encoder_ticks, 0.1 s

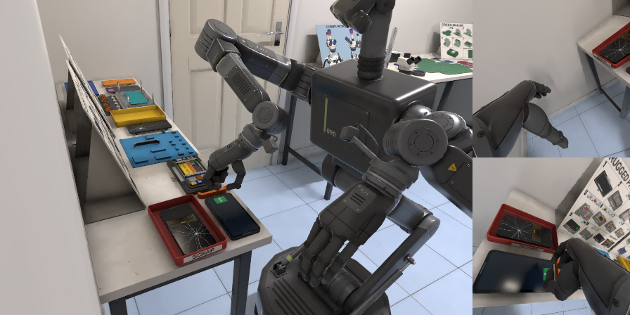R joints 125 17 -114 120 -110 86 -51, 460 -48 851, 4 2 -100, 91 -41 3, 5, tips 18 32 106, 18 62 108, 6 43 74, -10 40 66, -22 39 59. L joints 69 68 -32 128 68 -96 47, 453 302 939, 0 0 -100, -100 0 0, 96, tips 15 12 123, 21 -106 124, 4 -106 125, -13 -107 122, -28 -104 102. Torso joints 171. Base. Camera 815 553 1341, -47 -73 -49, -85 52 6
3473,2240,751,3414,797,3021,1471,5,18,32,106,18,62,108,6,43,74,-10,40,66,-22,39,59,2829,2818,1687,3500,2824,958,2578,96,15,12,123,21,-106,124,4,-106,125,-13,-107,122,-28,-104,102,171,0,0,2048

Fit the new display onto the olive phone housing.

3471,2240,757,3413,771,2970,1375,5,18,32,106,18,61,108,6,43,74,-10,40,66,-21,40,59,2829,2818,1687,3500,2824,958,2578,96,15,12,123,21,-106,124,4,-106,125,-13,-107,122,-28,-104,102,171,0,0,2048
